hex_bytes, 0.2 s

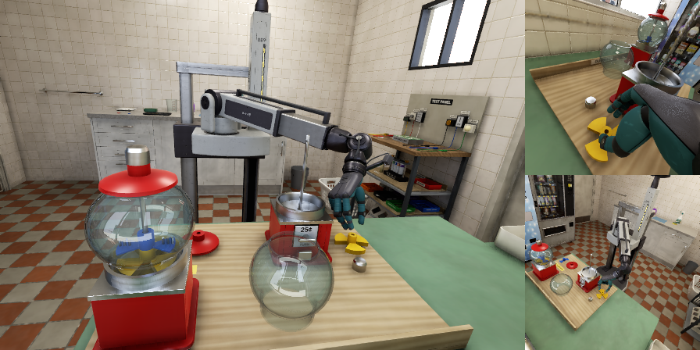R 265 322 606, 23 91 -35, -82 -1 -57, 40, tips 15 20 122, 23 75 123, 6 75 122, -8 32 78, -18 32 70. Base. Camera 401, 2 32 95, 100 -6 0

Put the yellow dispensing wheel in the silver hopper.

7E77FE83180681482491B800800800800800800800800800800800800800800800800800800
